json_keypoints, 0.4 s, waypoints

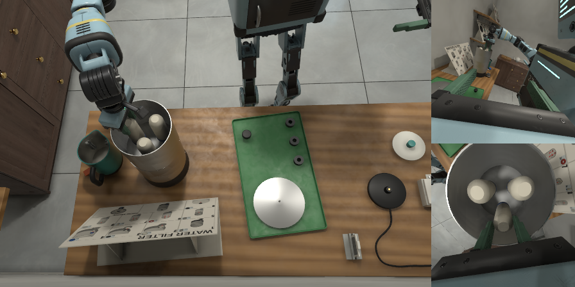R 436 -551 326, 0 -1 -100, 92 -39 1, 40. L 324 181 469, -7 -99 -9, -99 6 12, 110. Base. Camera 869 -331 1148, -37 1 -93, 18 98 -6
{"right": {"points": [435.2, -550.4, 445.9, 407.8, -539.4, 325.7, 463.5, -563.0, 326.1]}, "left": {"points": [332.8, 300.4, 479.8, 260.0, 185.0, 477.1, 388.7, 177.3, 460.9]}, "base": [0.0, 0.0, 0.000]}

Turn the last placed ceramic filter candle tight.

{"right": {"points": [434.6, -549.6, 439.9, 413.8, -536.9, 319.7, 456.1, -564.2, 320.0]}, "left": {"points": [332.4, 300.3, 480.1, 259.5, 184.9, 477.4, 388.3, 177.2, 461.2]}, "base": [0.0, 0.1, 0.000]}
